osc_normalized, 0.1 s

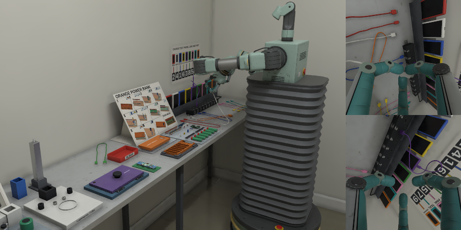R 535 -223 238, 73 0 -69, 69 0 73, 36, tips 0 -26 133, 23 13 133, -23 13 133. L 486 2 197, 58 0 -81, 77 32 55, 9, tips 0 12 132, 11 -2 131, -12 -8 132. Base. Camera -462 1926 679, 52 -81 -29, -84 -54 0

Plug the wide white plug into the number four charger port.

[0.000, 0.000, 0.000, 0.000, 0.000, 0.000, 0.48, 0.000, 0.000, 0.000, 0.000, 0.000, 0.000, 0.000, 0.000, 0.000, -0.006, 0.017, 0.114, -0.015, -0.090, 0.014, 1.00, 0.000, 0.000, 0.000, 0.000, 0.000, 0.000, 0.000, 0.000, 0.000, 0.000, 0.000, 0.000]
